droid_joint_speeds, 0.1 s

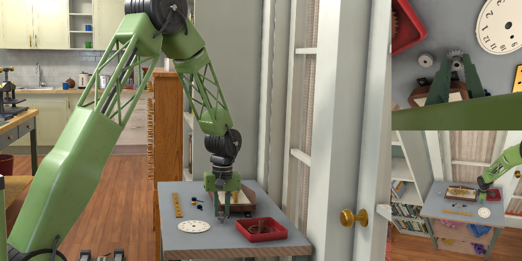R joints 1 28 122 0 30 -51, 697 -13 24, 0 0 -100, -77 64 0, 23. Torso joints 535. Base. Camera -353 -889 526, 72 68 -16, 69 -72 1

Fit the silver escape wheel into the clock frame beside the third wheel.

[0.00, 0.00, 0.00, 0.00, 0.00, 0.00, 0.93, 0.000, 0.000, 0.000, 0.00]
